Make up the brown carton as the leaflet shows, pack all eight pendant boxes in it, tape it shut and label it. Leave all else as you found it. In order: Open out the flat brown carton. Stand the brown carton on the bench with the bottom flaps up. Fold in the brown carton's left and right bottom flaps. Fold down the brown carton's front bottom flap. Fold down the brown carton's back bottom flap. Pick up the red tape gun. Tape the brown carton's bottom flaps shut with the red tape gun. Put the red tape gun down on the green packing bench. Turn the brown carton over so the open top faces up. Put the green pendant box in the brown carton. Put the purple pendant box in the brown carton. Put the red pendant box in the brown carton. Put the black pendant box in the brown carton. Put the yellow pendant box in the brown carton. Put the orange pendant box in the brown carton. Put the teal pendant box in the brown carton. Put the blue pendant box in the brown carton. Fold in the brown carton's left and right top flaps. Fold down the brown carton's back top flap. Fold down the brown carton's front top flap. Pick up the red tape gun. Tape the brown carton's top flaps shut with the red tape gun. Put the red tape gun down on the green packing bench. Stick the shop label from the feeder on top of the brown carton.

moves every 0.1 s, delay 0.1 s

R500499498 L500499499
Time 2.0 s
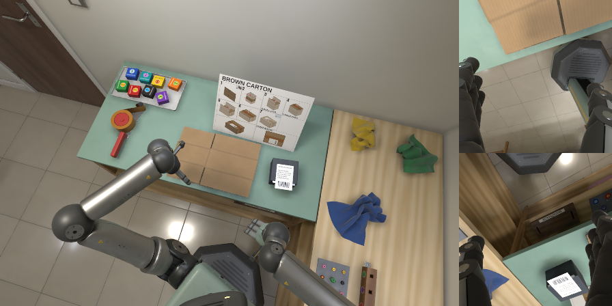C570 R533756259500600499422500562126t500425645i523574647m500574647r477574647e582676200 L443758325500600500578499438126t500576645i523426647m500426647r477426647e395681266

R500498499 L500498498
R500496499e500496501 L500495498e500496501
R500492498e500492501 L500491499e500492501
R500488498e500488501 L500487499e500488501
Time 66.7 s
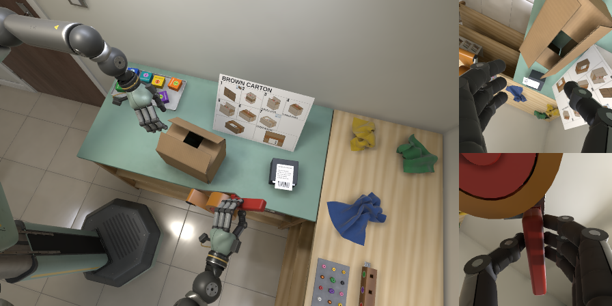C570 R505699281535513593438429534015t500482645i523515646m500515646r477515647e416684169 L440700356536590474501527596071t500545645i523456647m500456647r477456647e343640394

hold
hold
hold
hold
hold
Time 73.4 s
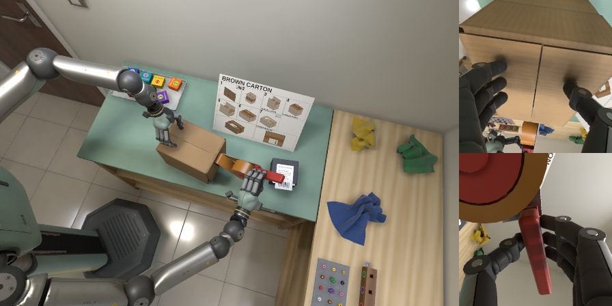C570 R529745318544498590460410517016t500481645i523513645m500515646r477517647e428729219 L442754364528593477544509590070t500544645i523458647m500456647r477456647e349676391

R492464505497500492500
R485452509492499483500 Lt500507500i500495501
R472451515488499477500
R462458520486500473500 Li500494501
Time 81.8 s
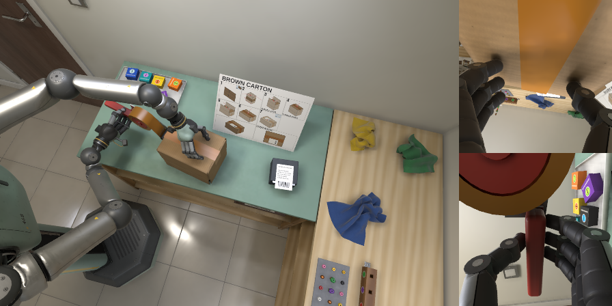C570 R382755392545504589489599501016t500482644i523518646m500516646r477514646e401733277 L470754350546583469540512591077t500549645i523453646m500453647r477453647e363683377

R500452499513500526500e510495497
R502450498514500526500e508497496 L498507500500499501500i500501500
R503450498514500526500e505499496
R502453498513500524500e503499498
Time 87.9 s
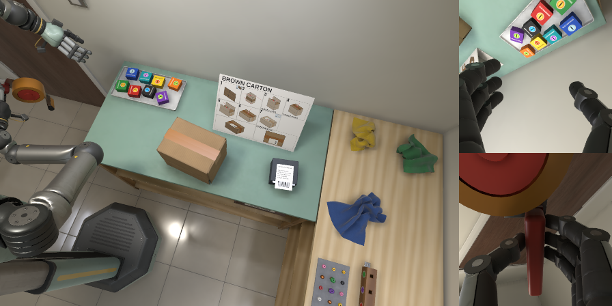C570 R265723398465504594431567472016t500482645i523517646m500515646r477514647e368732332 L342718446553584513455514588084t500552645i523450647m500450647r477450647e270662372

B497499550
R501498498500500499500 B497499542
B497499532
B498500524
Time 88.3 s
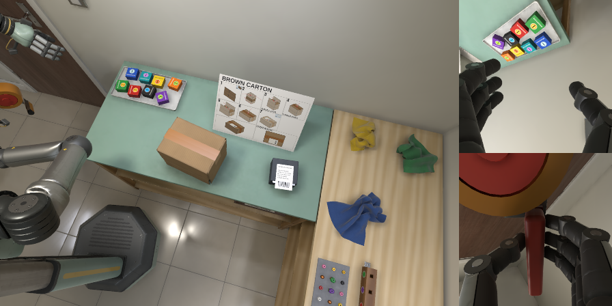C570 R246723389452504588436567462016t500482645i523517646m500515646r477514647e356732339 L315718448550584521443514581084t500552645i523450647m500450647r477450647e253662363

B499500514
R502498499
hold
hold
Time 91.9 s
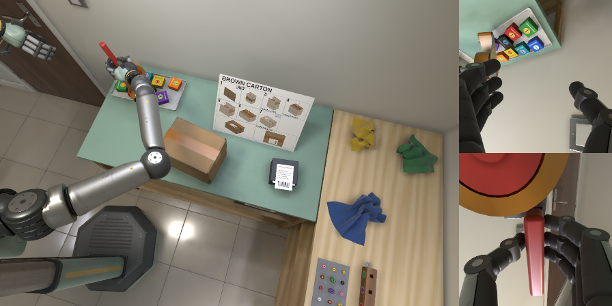C570 R376733440435530570429509430016t500482645i523516646m500515646r477514647e440701313 L309718447549584522440514579084t500552645i523450647m500450647r477450647e247662360

hold
R498497499500500500500
hold
hold
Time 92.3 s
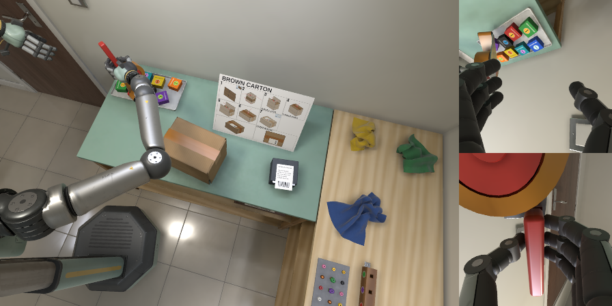C570 R375733440435530570429509430016t500482645i523516646m500515646r477514647e439702313 L309718447549584522440514579084t500552645i523450647m500450647r477450647e247662360

R499512496494497497500
R498527494489493495500
R498533496489491493500
R498534499491490491500
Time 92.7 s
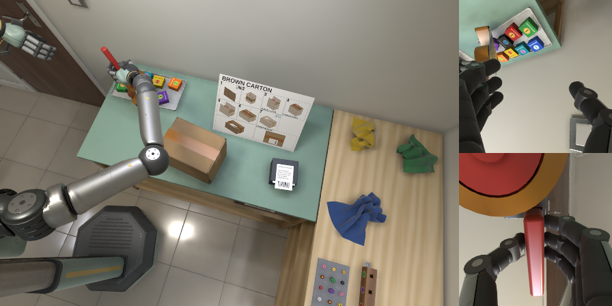C570 R375740439432538563433505426016t500482645i523516646m500515646r477514647e438701316 L309718447549584523440514579084t500552645i523450647m500450647r477450647e247662360

R499534500491489490500
R496532499492487490500
R485521495494479491500
R472511491495471490500
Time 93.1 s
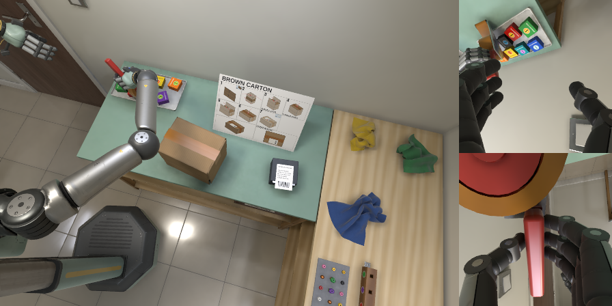C570 R374758438428555542451502413016t500482645i523516646m500515646r477514647e429699329 L309718448549584523440514579084t500552645i523450647m500450647r477450647e247662360

R467504488496469489500e431470554
R467504484497469488500e430474544
R469505477499469486500e436481532
R471507471500469485500e448486521
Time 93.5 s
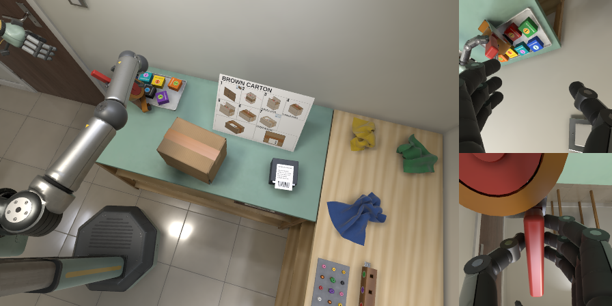C570 R360762432427568503497501400016t500482645i523516646m500515646r477514647e404688349 L309718448549584522440514579084t500552645i523450647m500450647r477450647e247662360

R475511465501469485500e462484513
R479514460503470485500e474481508
R485516458505471486500e484479504
R490518455506471486500e490478501
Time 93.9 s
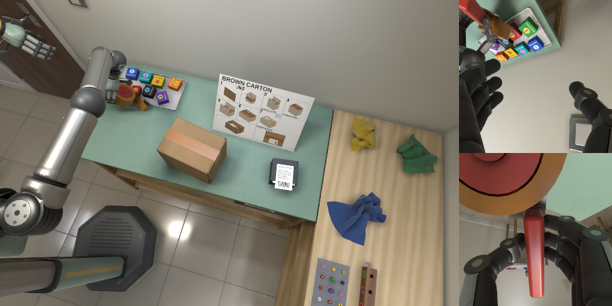C570 R351768417448582476542500409016t500482645i523516646m500515646r477514646e389679355 L309718448549584522440514579084t500552645i523450647m500450647r477450647e247662360

R497520454508472486500e499484499
R502521455510473487500e509492497
R509522456511474488500e519498494
R514523458512475489500e525506492
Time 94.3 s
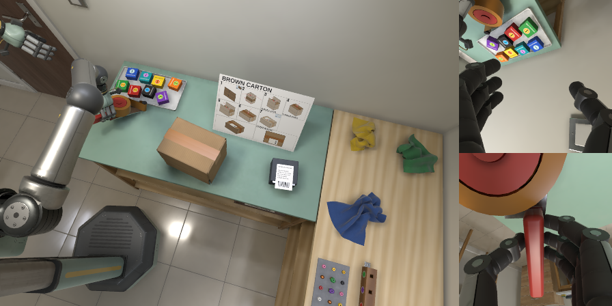C570 R351778397478593472576498435016t500482645i523516646m500515646r477514646e391671354 L309718447549584522440514579084t500552645i523450647m500450647r477450647e247662360

R518525461514476490500e529511490
R520525466514478491500e527513490
R519523472514481493500e523511490
R515518481512486495500i500482493e519509491 L499500497
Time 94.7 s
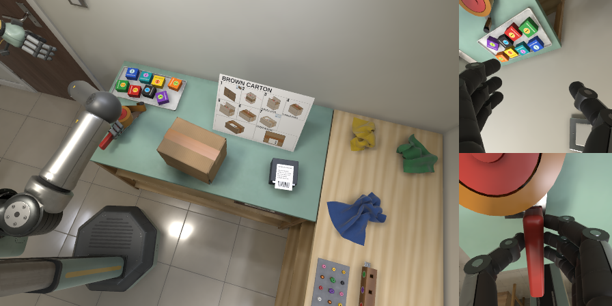C570 R360790381499599488594496465016t500482645i523516646m500515646r477514646e404675349 L309718447549584523440514579084t500552645i523450647m500450647r477450647e248662360

R511515487509491497500e514511493
R507512492507495498500e512514494
R503506496
R501501497
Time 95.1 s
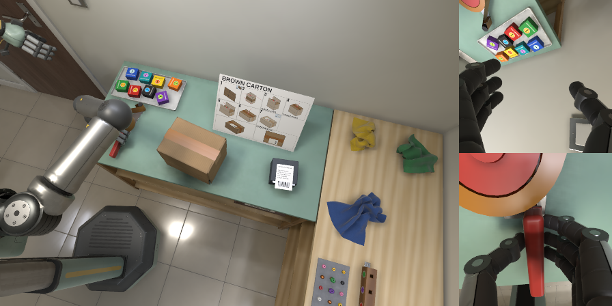C570 R364797377505600501597496476016t500482645i523516646m500515646r477514647e411680346 L309718447549584523440514579084t500552645i523450647m500450647r477450647e248662360

hold
hold
R499498499500499500500t500525488i500485494m500484493r500485494 Lt500498500i500501500m500501500r500501500
Rt500510497i500494498m500494498r500494498
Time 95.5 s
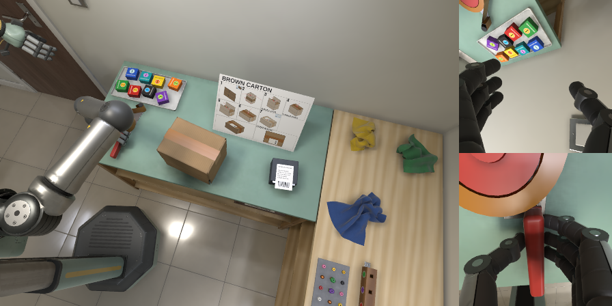C570 R365797376504600501597496476016t500482645i523516646m500515646r477514647e412680345 L309718447549584522440514579084t500552645i523450647m500450647r477450647e248662360

R499500499t500499500i500501500m500501500r500501500 Lt500492500i500503500m500504500r500504500
R499499499 Lt500499500i500499500m500501500r500501500
R499490499r500501500 Lt500495500i500503500m500503500r500503500
R499479499t500500499i500500499m500500499 Lt500502500i500501500m500499500r500499500
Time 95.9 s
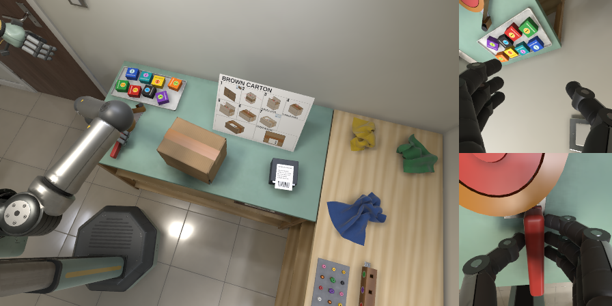C570 R364797376504600501597496477020t500480645i523518646m500517646r477516647e412680345 L309718447549584523440514579078t500548645i523451647m500452647r477453647e248662360

R498466499t500498500i500502500m500502500r500502500 Li500501500
R498459498t500494500i500506500m500507500r500507500 Lt500502500m500499500r500499500
R499457499t500491500i500510501m500510501r500511500
R501461499500502501500t500488500i500512500m500512500r500513499
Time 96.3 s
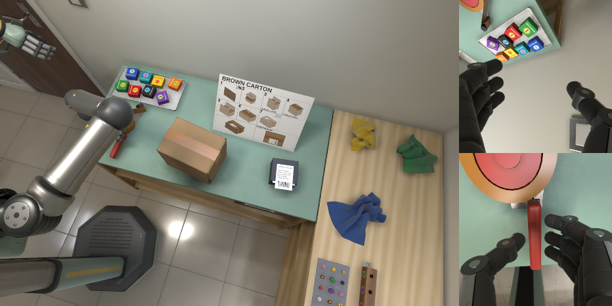C570 R364782376504600501597496477026t500477645i523521646m500521646r477520647e415673343 L309718447549584523440514579079t500549645i523452647m500452647r477452647e248662360

R513467501501513505500t500488500i500512500m500512500r500513500
R527473503502525510500t500487500i500512500m500512500r500513500
R537474505501534514500t500487500i500512500m500512500r500512500
R543471506501540517500i500509500m500510500r500510500e545503449
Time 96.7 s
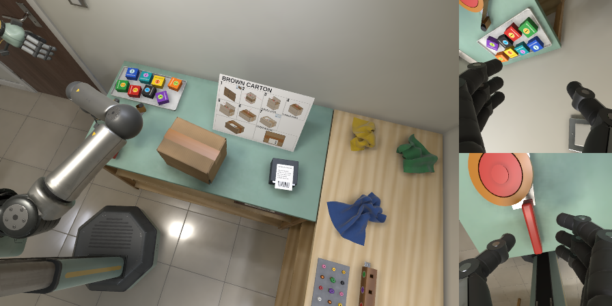C570 R372768378494600503588507452053t500463645i523535647m500535646r477535647e425667334 L309718448549584522440514579079t500549645i523452647m500452647r477452647e248662360

R542471505499542518500
R541473504497543518500
R538476504495541518500
R538477505493542520500i500501500
